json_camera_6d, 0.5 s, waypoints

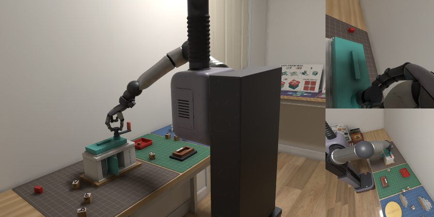R -211 90 1199, 5 97 23, -100 4 5, 27, tips 12 19 105, 20 57 106, 5 59 105, -8 34 55. Base. Camera 552, -5 -97 -23
{"arm": {"position": [-0.211, 0.090, 1.199], "rotation": [-0.038, 0.233, -0.972, -0.998, 0.041, 0.049], "gripper": 0.027, "thumb": [0.012, 0.019, 0.105], "index": [0.020, 0.057, 0.106], "middle": [0.005, 0.059, 0.105], "ring": [-0.008, 0.034, 0.055]}, "base": [0.000, 0.000, 0.000]}

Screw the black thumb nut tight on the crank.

{"arm": {"position": [-0.211, 0.090, 1.200], "rotation": [-0.314, 0.237, -0.920, -0.948, -0.018, 0.319], "gripper": 0.009, "thumb": [0.013, 0.031, 0.102], "index": [0.019, 0.049, 0.104], "middle": [0.005, 0.052, 0.104], "ring": [-0.008, 0.034, 0.052]}, "base": [0.000, 0.000, 0.000]}
